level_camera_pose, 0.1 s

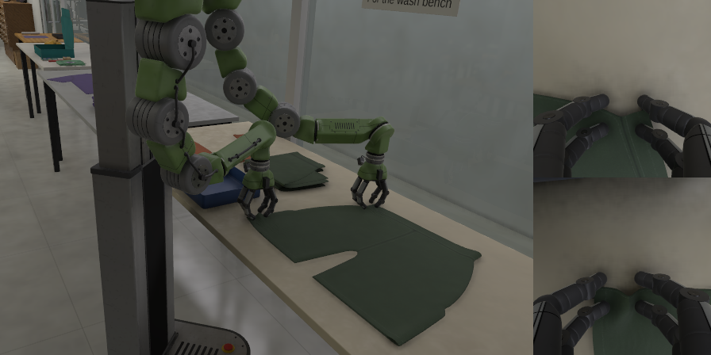R 7 644 1291, 0 100 0, 86 0 51, 30, tips 18 -24 146, 18 22 145, -18 22 145, -18 -23 145. L 381 644 1410, 0 100 0, 95 0 32, 30, tips 18 24 146, 18 -22 145, -18 -23 145, -18 23 145. Base. Camera 1459, 2 38 93, 100 -6 0
R502661573500600500586500551030t500500500i500500500m500500500r500500500 L595661602500600500595500532030t500500500i500500500m500500500r500500500 B500500500

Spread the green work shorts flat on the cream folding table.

R502661573500600500586500551031t500500501i500502501m500501502r500499502 L594661602499600500595501532009t500493499i500508499m500508499r500492499
